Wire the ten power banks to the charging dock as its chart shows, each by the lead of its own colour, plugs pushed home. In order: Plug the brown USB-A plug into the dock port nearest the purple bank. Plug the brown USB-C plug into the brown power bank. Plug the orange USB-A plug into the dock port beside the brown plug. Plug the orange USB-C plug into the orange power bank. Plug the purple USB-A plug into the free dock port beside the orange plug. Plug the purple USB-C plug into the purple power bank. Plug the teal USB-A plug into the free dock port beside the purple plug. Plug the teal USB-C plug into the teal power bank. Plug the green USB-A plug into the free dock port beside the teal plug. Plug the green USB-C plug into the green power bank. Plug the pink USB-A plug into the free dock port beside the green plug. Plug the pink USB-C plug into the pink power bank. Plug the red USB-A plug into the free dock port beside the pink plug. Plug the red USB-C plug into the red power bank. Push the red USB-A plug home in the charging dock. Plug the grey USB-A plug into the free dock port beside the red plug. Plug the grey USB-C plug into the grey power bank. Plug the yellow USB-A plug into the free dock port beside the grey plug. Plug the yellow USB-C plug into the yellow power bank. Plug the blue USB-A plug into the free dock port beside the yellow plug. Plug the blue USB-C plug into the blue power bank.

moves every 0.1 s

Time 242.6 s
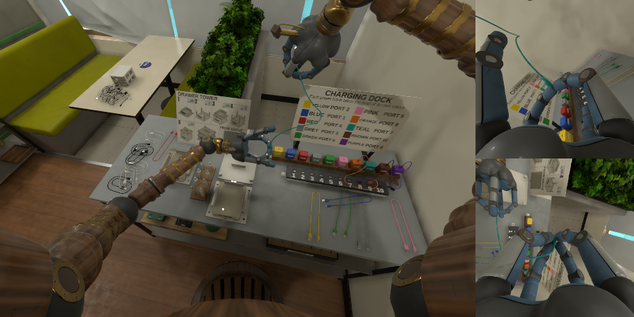C554 R544583396485587547571477566011t500484678i516500679m500515679r485499680e641555315 L534650368597486480480503402000t500509662i617500676m500493661r382500676e400651302 E500554

R545549499489500502500e520537477 L542499486500497503500r502500501e516502507
R545548497490500501500e517533477 L543499486500497503500e517500508
R544547496490500501500e515529478 L543499485499497503500e518499510
R544546494491501500500e513527478 L542499485499498503500e519499511
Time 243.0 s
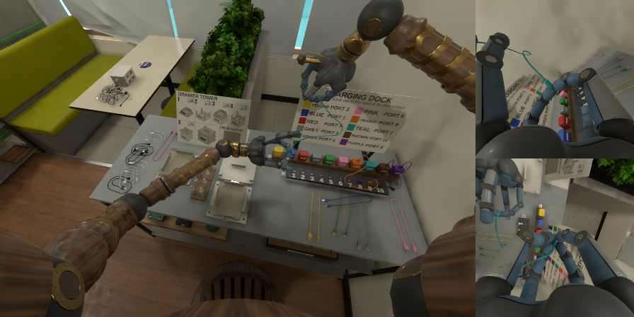C554 R564605395482593533571490569011t500484678i516500679m500515679r485499680e649570303 L554650363598490483483502401000t500509662i615500677m500493661r384500677e407651305 E500554

R544546493492501499500e511525479 L542499486500498503500e520498512
R544546491492502499500e510522479 L542498486500497503500e521496512
R544545489492502499500e509520479 L542498486500497503500e522495513
R545544487492502498500e508519479 L542499485500497503500e524494514
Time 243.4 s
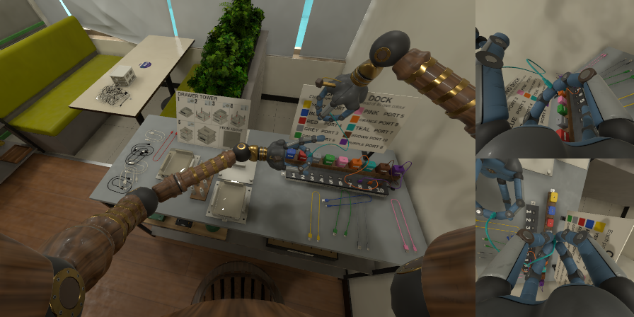C554 R584626391483596521573498569011t500484678i516500679m500515679r485499680e655581292 L573650357599495485486501401000t500509662i615500677m500493661r384500677e415649311 E500554

R545545485493503497500e507519479 L542499486500497503500e526493514
R545545483494503497500e506517478 L541499486500498503500e527492514
R545545482494503497500e506516478 L538498487500498502500e526492514
R545543481494504497500e505515479 L528498490500498502500e521493510
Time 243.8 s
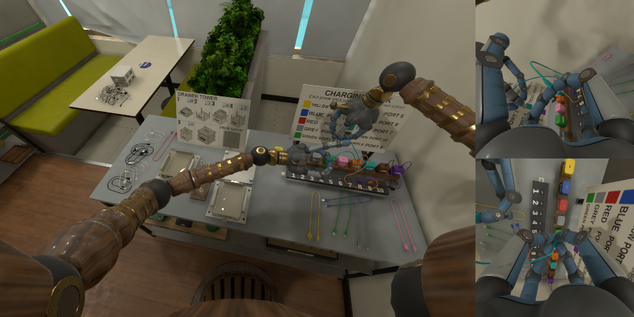C554 R602644385486598513575502566011t500484678i516500679m500515679r485499680e658589281 L589650353599498488488500401000t500509662i615500677m500493661r384500677e426646317 E500554

R545542480495504496500e504514480 L517499493e514495506
R545542478495504496500e504513478 L507499497
R544542477495505496500e503512480 L501499498500499500500
R544541476496505495500e502512480
